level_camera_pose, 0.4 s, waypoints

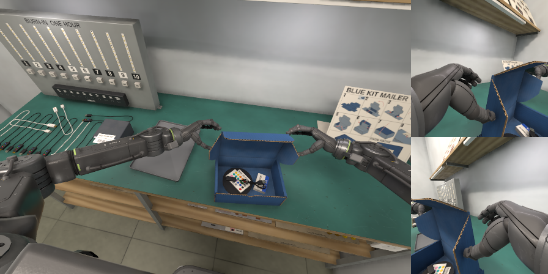R 290 483 376, -86 52 3, -21 -40 89, 62, tips 12 2 105, 18 77 105, 3 77 105, -11 77 102, -23 77 91. L 28 483 400, 85 52 -12, -37 40 -84, 62, tips 12 -2 104, 18 -77 105, 4 -77 105, -10 -77 102, -23 -78 91. Base. Head 12 50. Camera 1477, 0 77 64, 100 0 0
R572621344414552503479460589062t500500500i500500500m500500500r500500500l500500500 L507621350585552488463540416062t500500500i500500500m500500500r500500500l500500500 B500500500 E500500

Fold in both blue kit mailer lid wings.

R566621342414552503479460589050t501511499i500493500m500496500r500495500l500497501 L513621347585552488463540416051t501490500i500507500m500504500r500504500l500504501
